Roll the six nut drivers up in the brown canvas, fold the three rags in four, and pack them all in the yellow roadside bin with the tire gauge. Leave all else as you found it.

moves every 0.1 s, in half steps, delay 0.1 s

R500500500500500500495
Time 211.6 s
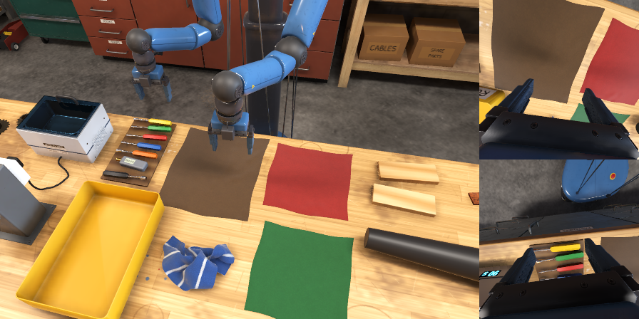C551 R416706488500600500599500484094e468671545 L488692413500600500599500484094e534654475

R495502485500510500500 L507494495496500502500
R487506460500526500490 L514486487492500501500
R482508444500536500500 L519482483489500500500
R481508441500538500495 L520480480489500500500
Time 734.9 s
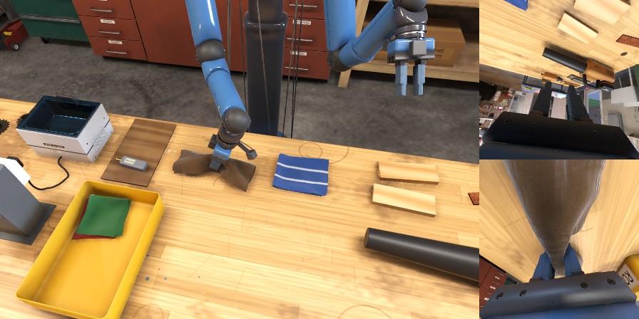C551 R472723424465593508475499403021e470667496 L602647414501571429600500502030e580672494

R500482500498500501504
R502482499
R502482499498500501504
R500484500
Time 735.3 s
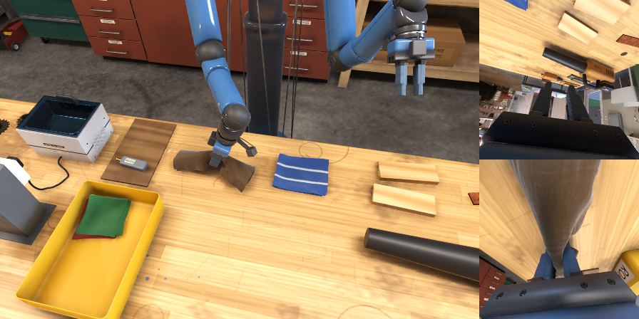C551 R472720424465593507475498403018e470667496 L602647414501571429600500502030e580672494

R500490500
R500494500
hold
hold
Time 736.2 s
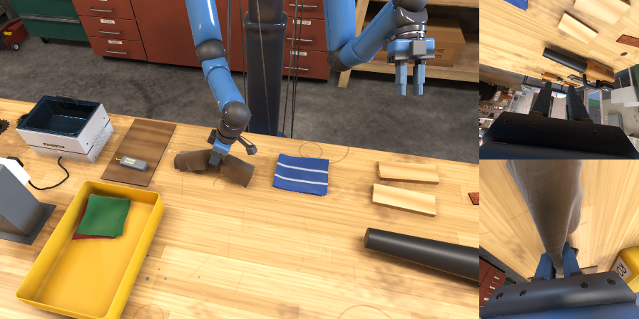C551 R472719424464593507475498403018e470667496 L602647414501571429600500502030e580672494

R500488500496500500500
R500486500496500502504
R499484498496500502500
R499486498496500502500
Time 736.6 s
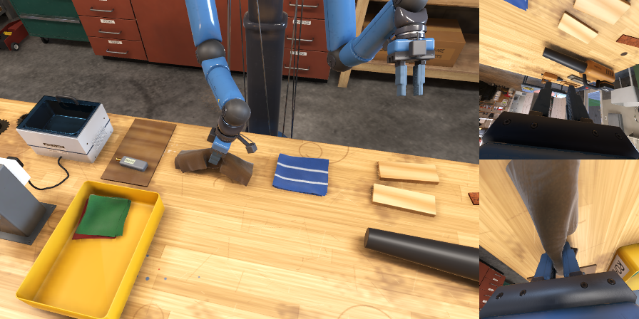C551 R472717424464593505475495403018e470667497 L602647414501571429600500502030e580672494

R499486498496500502500
R500486500496500502500
R500484500496500502500
R500484500496500502500
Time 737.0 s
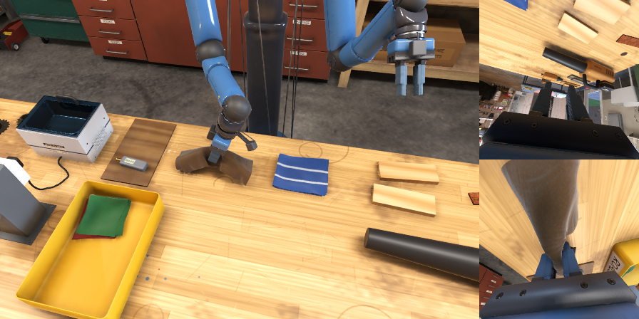C551 R472714423463593502475492403018e470668498 L602647414501571429600500502030e580672494

R500486500
R500492500498500501500
hold
hold
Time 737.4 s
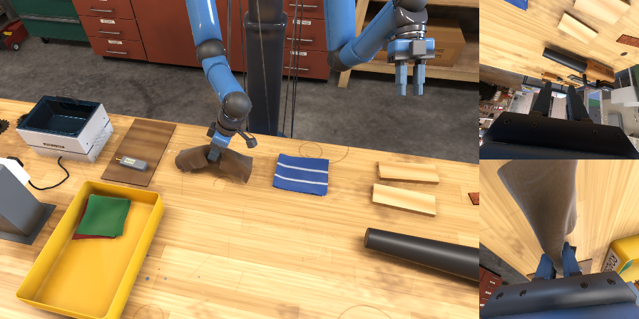C551 R471712423463593501475491404017e470668499 L602647414501571429600500502030e580672494

R500496500
hold
hold
hold
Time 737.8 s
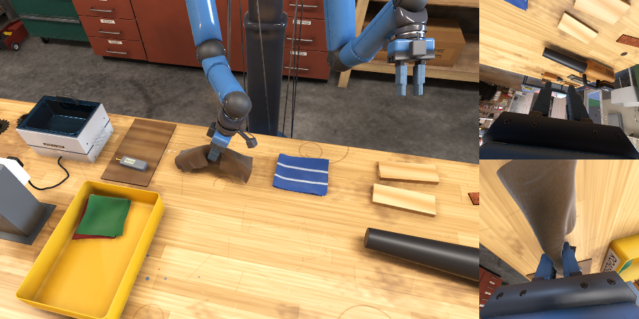C551 R471712423463593501475490404017e470668498 L602647414501571429600500502030e580672494

hold
hold
hold
hold
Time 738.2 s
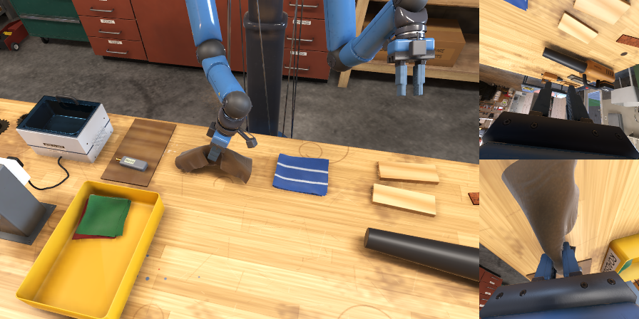C551 R471712423463593501475490404017e470668498 L602647414501571429600500502030e580672494

hold
hold
R500494500499500503492
R500492500498502505500
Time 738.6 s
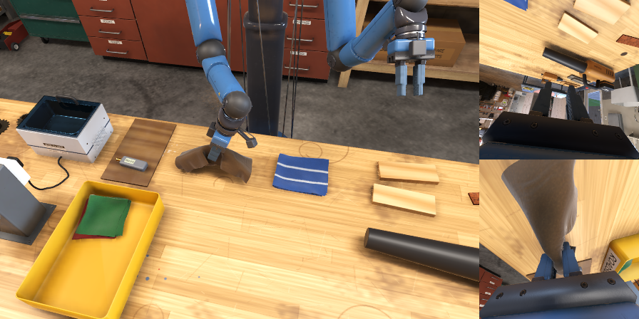C551 R471712423463593500475490404017e470668498 L602647414501571429600500502030e580672494

R500490500499502507500
R500490500501500506500
R500490500499500507500
R500492500500500509500
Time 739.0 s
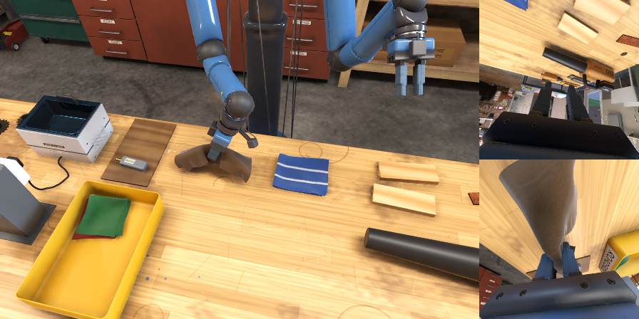C551 R471710423458591500475489404017e471667498 L602647414501571429600500502030e580672494

R498492501500502509500
R498490501499502507500
hold
hold
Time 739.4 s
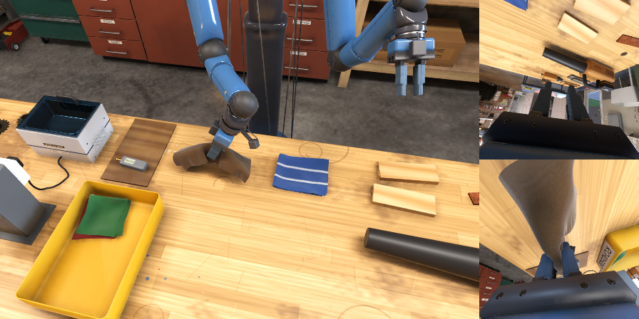C551 R471709423453588500475487404017e472667498 L602647414501571429600500502030e580672494

hold
hold
hold
hold
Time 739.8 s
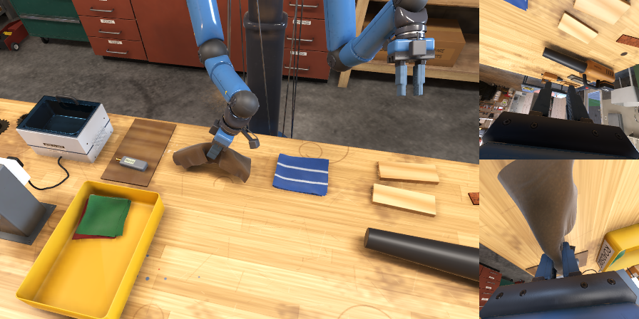C551 R471709422453588500475487404017e472667497 L602647414501571429600500502030e580672494

hold
hold
hold
hold
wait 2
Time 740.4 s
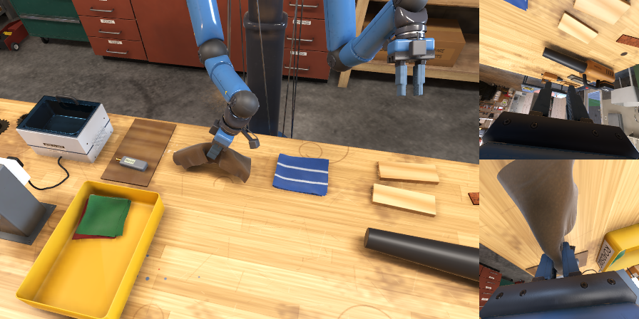C551 R471709422453588500475487404017e472667497 L602647414501571429600500502030e580672494

hold
hold
hold
hold
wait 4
